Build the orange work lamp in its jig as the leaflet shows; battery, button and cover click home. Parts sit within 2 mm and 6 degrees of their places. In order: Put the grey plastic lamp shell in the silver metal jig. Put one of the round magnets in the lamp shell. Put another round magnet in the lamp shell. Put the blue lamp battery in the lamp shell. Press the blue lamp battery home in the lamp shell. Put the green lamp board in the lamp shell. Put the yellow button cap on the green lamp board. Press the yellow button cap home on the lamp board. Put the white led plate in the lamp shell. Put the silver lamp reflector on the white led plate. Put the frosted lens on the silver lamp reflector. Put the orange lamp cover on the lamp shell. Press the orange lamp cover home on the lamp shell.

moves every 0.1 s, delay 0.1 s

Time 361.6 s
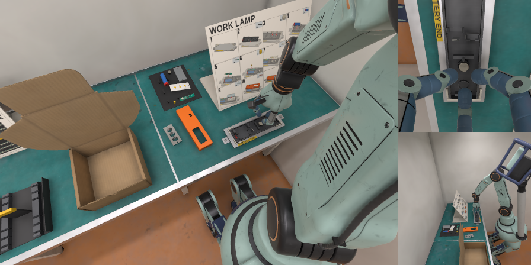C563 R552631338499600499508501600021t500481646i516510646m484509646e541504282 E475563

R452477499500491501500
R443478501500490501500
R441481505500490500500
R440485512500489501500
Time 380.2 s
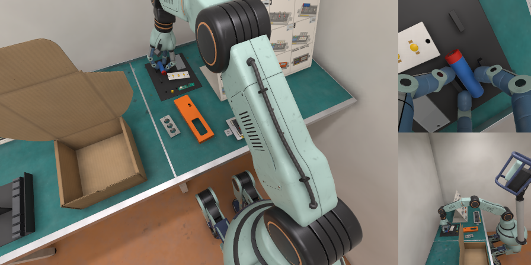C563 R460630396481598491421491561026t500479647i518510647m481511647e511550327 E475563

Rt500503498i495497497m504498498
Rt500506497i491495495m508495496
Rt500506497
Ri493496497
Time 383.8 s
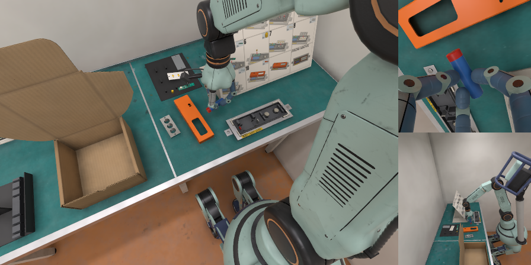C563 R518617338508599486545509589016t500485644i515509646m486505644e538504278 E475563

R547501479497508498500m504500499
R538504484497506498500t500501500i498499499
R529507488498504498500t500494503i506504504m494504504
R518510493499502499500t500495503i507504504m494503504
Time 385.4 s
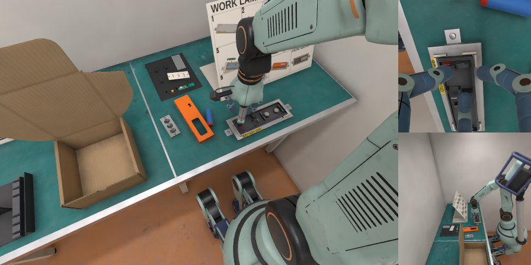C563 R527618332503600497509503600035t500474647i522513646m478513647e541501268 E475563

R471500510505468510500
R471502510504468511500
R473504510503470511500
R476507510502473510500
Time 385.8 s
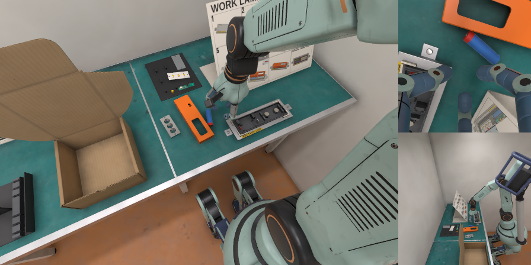C563 R514619337488599501463495593035t500474647i522513646m478513647e540502271 E475563

R481510508501478508500
R488512504500486506500
R494513502500494503500
R498508501500498501500
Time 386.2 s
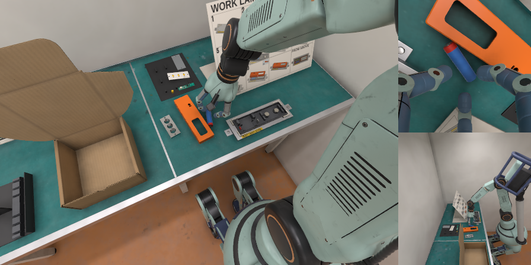C563 R508624339479598498443490582035t500474647i522513646m478513647e538504279 E475563

hold
hold
R501507499
R501514499
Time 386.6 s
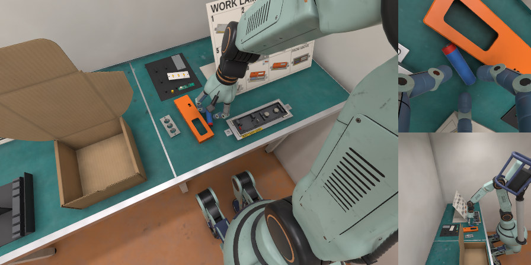C563 R508626339479598497443490582035t500474647i522513646m478513647e537505280 E475563

R501515499
R501512499
R500507500
R500503500
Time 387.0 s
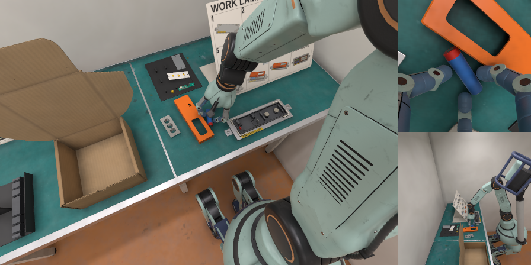C563 R508631338479598497443490582034t500474647i521512646m478513647e536506283 E475563

R500501500500499500500
Ri502500501
R499501500500500500500
Rt500505500i497498501m504497500
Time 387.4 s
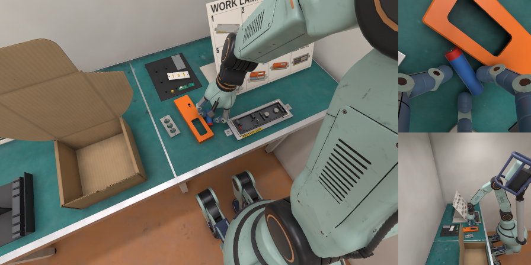C563 R508631338479598497442490581034t500475646i522513647m478513647e536506283 E475563

hold
Rt500505500i495497500m504497500
Rt500504500i495497499m504498500
Rt500502499i495497498m504498499
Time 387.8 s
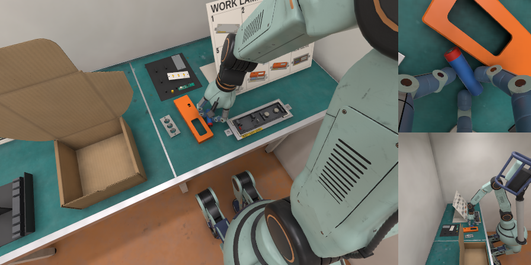C563 R508631338479598497443490581025t500480647i518511647m482510647e536506283 E475563

Rt500505497i492495495m507496496
Ri491495495
Rt500505498i492495496m506497497
Rt500503500i494496498m504500499
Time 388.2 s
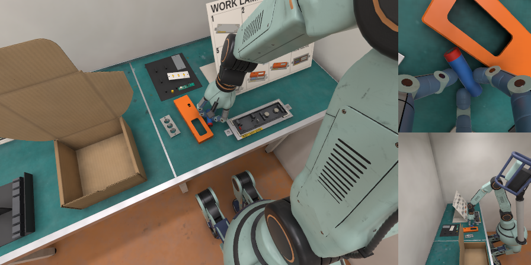C563 R508631338479598497443490581020t500482645i517510646m485507645e536506284 E475563

hold
hold
R500497501i493495497
R500494501
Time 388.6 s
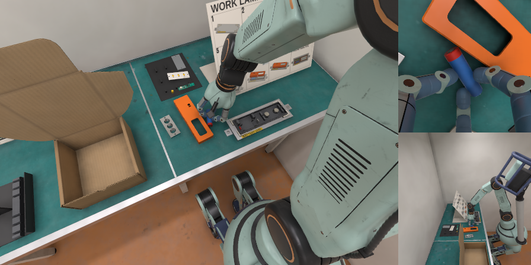C563 R508631338479598497443490581020t500482646i517510647m485507645e537506283 E475563

R500490500
R500487499
R501486499
R501488500
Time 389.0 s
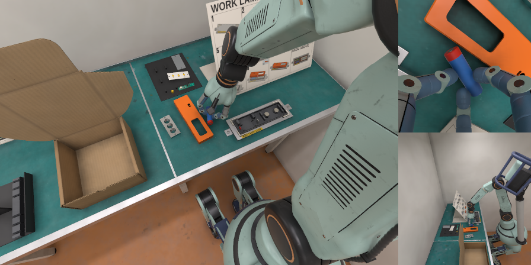C563 R508625338479598497443490581020t500482646i517510647m485507645e538504279 E475563

R500493500
hold
Rm503501500
hold
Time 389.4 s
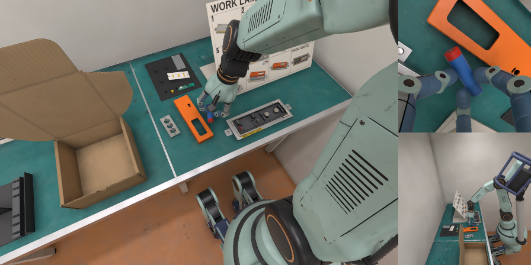C563 R508624338479598497443490581020t500482646i517510647m485507645e538504278 E475563

R500499500
R503493499500504499500i494496497m504500498
R508488498500509497500
R516488495499517494500
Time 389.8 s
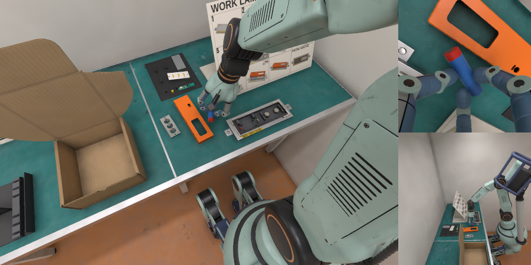C563 R510621338481598498448491585020t500482646i517510647m485507645e539503275 E475563

R523490492499525491500
R528493490498530490500
R529496490497531490500t500503498i492495496m504499498
R529498491495532490500t500504498i491495496m505499498
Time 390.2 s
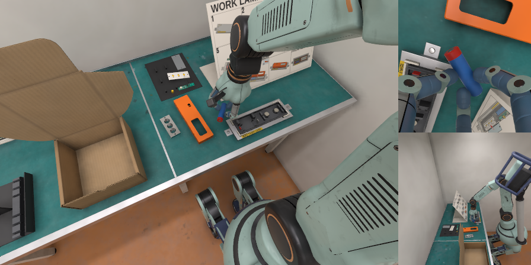C563 R521618334494600501486499599019t500483646i517510647m486506645e541501268 E475563

R530498491494533490500
R530499491493532490500i491495496
R529501491492531491500t500503499
R526504493492528493500
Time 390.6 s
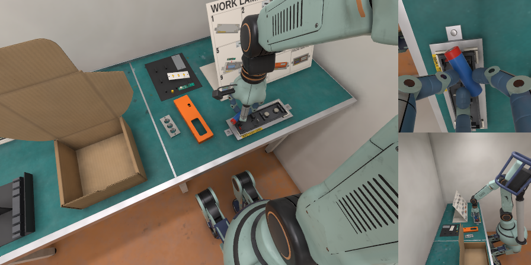C563 R535618330506599490534507594017t500484645i516510646m486506644e540502269 E475563

R521506494493522495500
R513509496495514497500t500502499i493496497m504500499
R507511498498507499500t500501500i494496498m503501500
R503508500
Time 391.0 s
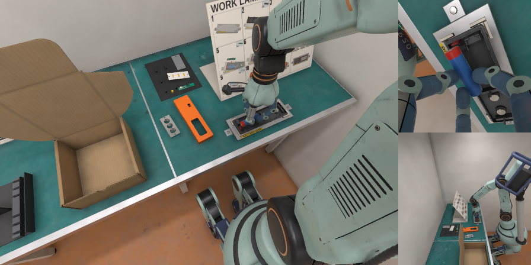C563 R541621328507598481556512582017t500484645i516510647m486506645e539503274 E475563

R500503500500500499500i494496497
hold
hold
R501500500499501502500
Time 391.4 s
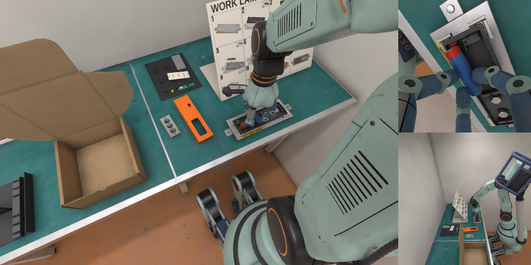C563 R541622328508598481556512582018t500484646i516509647m486506645e539503275 E475563

R501501500498502504500
R501502500498501504500
R500503500499501503500
R500506500
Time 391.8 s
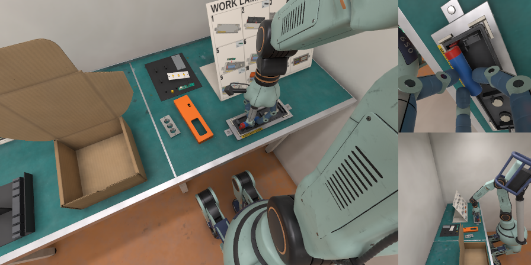C563 R541623328502598478557516580018t500484646i516509647m486506645e539503277 E475563

R500508500
R500506500
hold
hold
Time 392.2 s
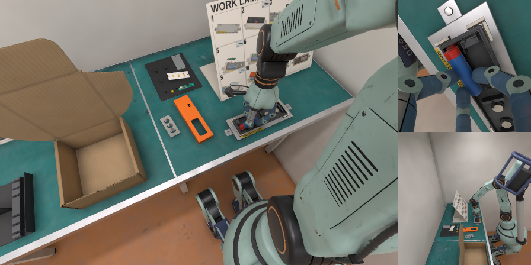C563 R541625328502598478557517580017t500484645i516509646m486506645e539504278 E475563

Rt500502499i493496497m503500499
Rt500499500i496498498m501502500
Rt500495501i501501500m496505501
Rt500492501i505503500m493506501
Rt500492501i505503500m493507501
Rt500494500i505503500m494506501
Rt500498500i502501500m497503501
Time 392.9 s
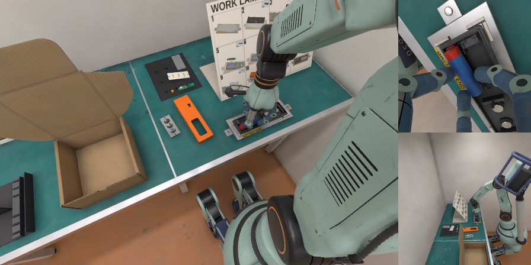C563 R541625328502598478557516580033t500475646i521512646m479512646e539504278 E475563

Rm499500500
Rm500499500
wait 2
R499491500501500500500
R498484501503500501500
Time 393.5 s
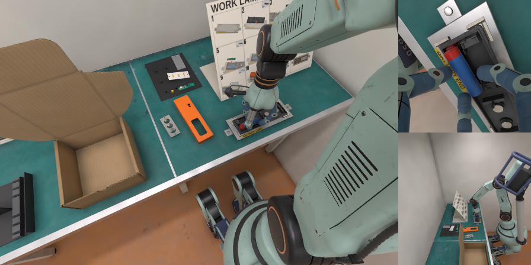C563 R541624328502598479557516580035t500475646i522513646m478513646e539503277 E475563

R495488502509500501500
R492496503514500501500
R492501503513500501500
R494505502509500501500
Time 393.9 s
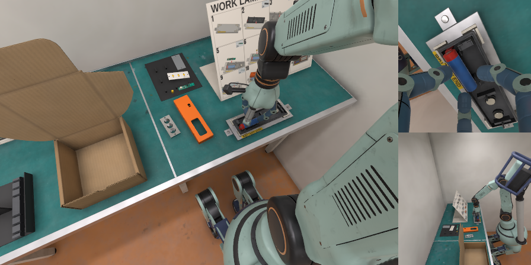C563 R538621330501600495557504582035t500475646i522513646m478513646e540501267 E475563

R497507502505500501500
R499507501
R500508500
R500509500
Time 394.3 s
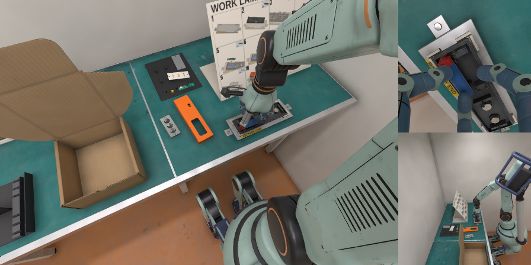C563 R537624330500600500557500582035t500475646i522513646m478513646e540501267 E475563

hold
R500505500i499499499
Rt500504499i493496497m506496498
Rt500509497i488493495m512493496
Rt500512495i485492493m516491493
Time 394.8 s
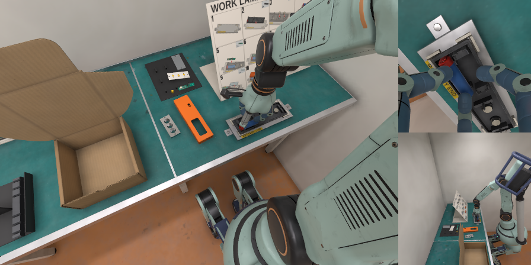C563 R537624330500600499557501582030t500476646i518510645m480512645e540501268 E475563

Rt500498502i505503503m496502502
R501502501t500493504
R501496500t500489505
R501491499t500489504m493504503
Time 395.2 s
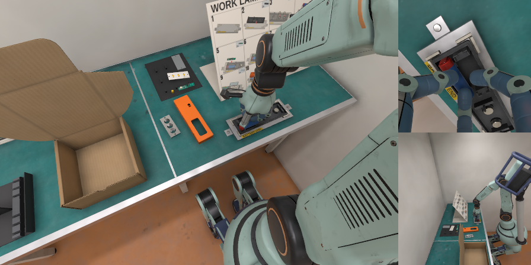C563 R537624330500600499557501582024t500481645i518511646m483510645e540501267 E475563

R500486500t500493502
R500483500t500500499m499501500
R500484500t500503499
R500486500
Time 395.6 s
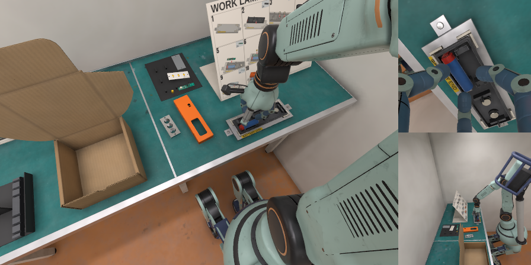C563 R537618330500600500557500582035t500473647i521512647m478513647e541501262 E475563

R500492500
hold
hold
R500500500i501501500
Rt500492503i508504503m493504503
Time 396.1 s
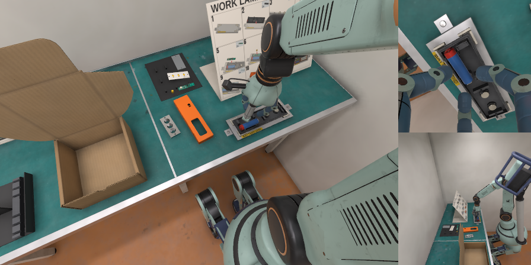C563 R537615330500600499557501582034t500475647i521512647m478513646e541501260 E475563

Rt500474505i523513505m477513505
Rt500460503i539522502m461522503
Rt500457498i541524497m459523497
Rt500470496i529517495m471517495
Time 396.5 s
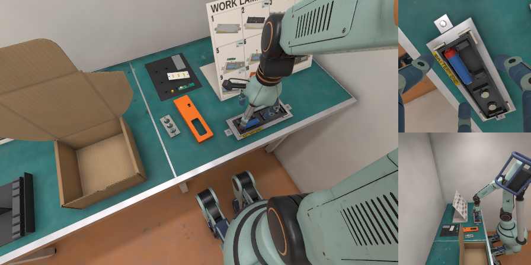C563 R537615330500600499557500582114t500436651i556532651m443533651e541501260 E475563

Rt500481495
Ri505503498m495503498
hold
Rt500500499
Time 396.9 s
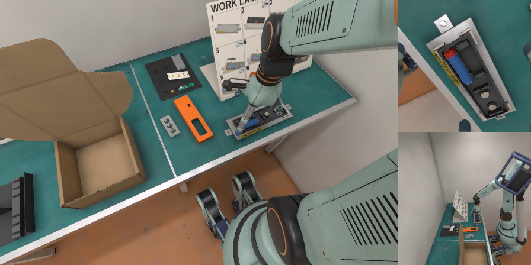C563 R537615330500600499557501582142t500417646i571541647m429541647e541501260 E475563

R499499501t500508501i494497500m506497500
R492495502500498499500t500514501i490494500m510494500
R483491504500497499500t500513500i491495499m509495499
R474494506500496498500t500509499i492495499m509495499
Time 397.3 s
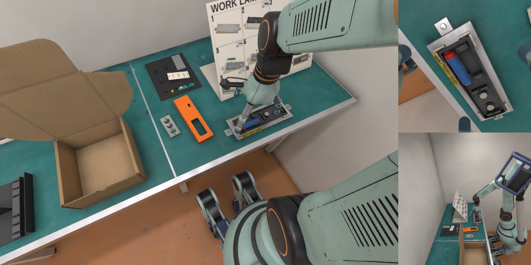C563 R534613331501600500555500583125t500430647i561535647m439535647e541501260 E475563

R468499507500495498500t500505499i491495499m509495499
R466502508500495498500t500504500i490494500m510494500
R466503508500495498500t500505500i489494500m511494500
R466504508500494498500t500507500i489494500m511494500
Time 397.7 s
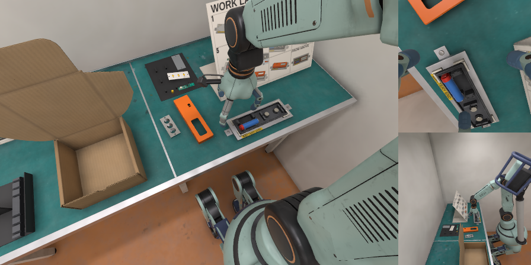C563 R520613334505600500549498587104t500436646i550529647m450529646e542501267 E475563

R466504508500494498500t500508500i490494500m511494500
R466503509500494498500t500508500i490494498m511494497
R466503511500494498500t500508500i490494494m510494493
R468504514500494498500t500509500i490494490m511493489
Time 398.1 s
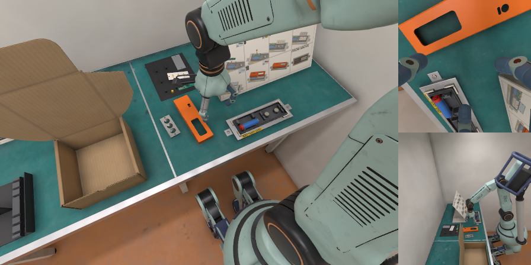C563 R505615338510600500540496592076t500446646i537522644m464521643e537504277 E475563

R469505516501494498500t500509500i489493488m511493489
R472504519501494498500t500512495i490494492m510494493
R475504523501493497500t500512491i490494496m509495497
R479504527500493497500t500512488i491495499
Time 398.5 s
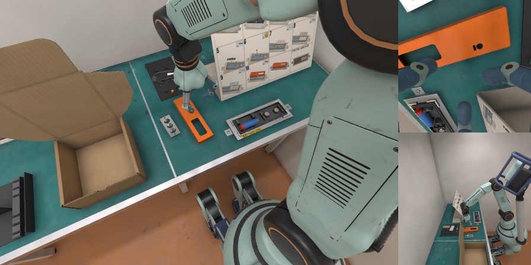C563 R492616347514599502531494595047t500461642i524514633m476514633e529509287 E475563

R485504530501493497500t500512491i495497500m505497500
R491504532501494498500t500509495i495498500m505497500
R495504533501494498500t500507498
R498506532501495498500t500505499
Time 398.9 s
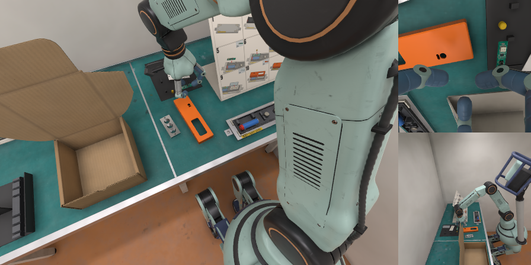C563 R488618360518598504521492597029t500473633i518511633m482510633e522515297 E475563

R498508529502495498500t500505500
R499509521501496498500t500503500i499499499m501499499
R499509514501498499500t500505498i495497497m505497497
R499510510501499499500t500501500i500499500m500500499
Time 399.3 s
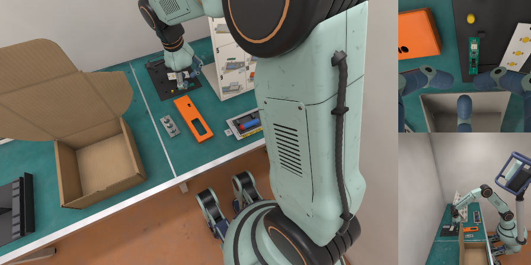C563 R487622370520598506516491598022t500479632i516509632m484509632e519520303 E475563

R500512507t500503499i496497498m504498498
R500513504501499500500t500501501i502501501m497502501
R500512501
R500507500m497502502
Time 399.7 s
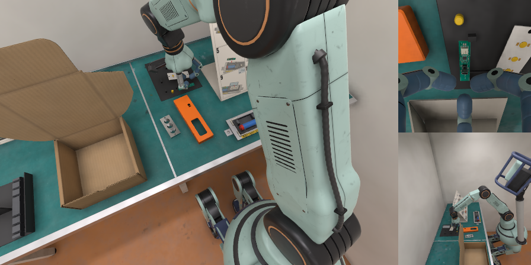C563 R487627372521598507514490598020t500481632i515509632m484509632e517523306 E475563

Ri502501501
hold
hold
R499506499500500501500
R499512499
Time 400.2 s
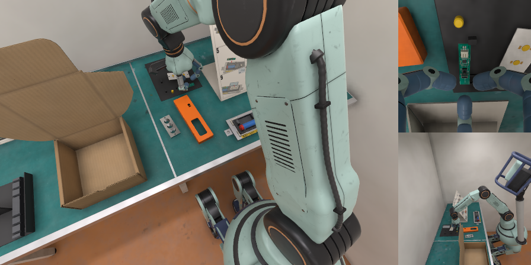C563 R487628372520598507514490598023t500481633i517510633m483510633e517523306 E475563

R499514499500500501500
R500513500
R500507500
R500502500
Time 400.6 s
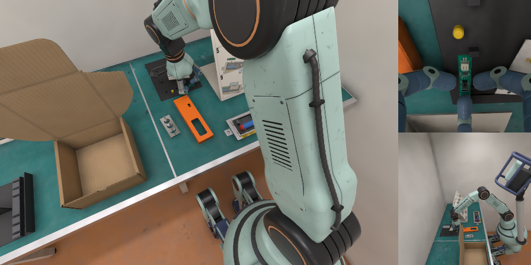C563 R487634372519598507515490598023t500481633i517510633m483510633e516525308 E475563

Rt500505500i496498500m505497500
hold
Rt500505500i495498500
Rt500504500i495497500m505497500
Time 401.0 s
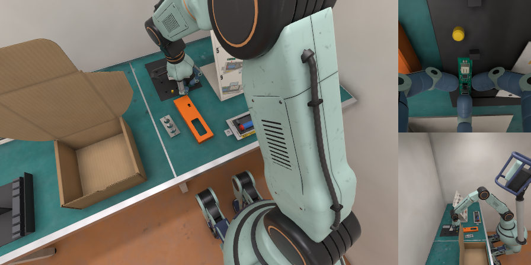C563 R487634372519598507514490598015t500485633i514508633m487508633e516525308 E475563

Rt500504500i496497500m505497500
Rt500499500i495497500m502499500
Ri495497499m500500499
Ri494496499
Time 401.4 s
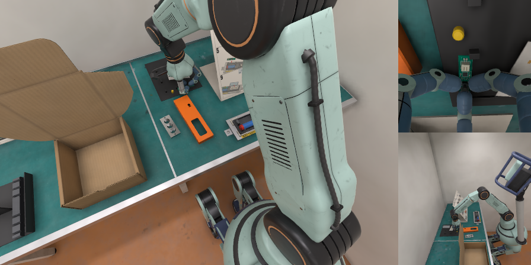C563 R487634372519598507514490598010t500486634i511507634m489506634e516525308 E475563

Ri494496499
hold
Rt500503498i497498497m503499498
hold
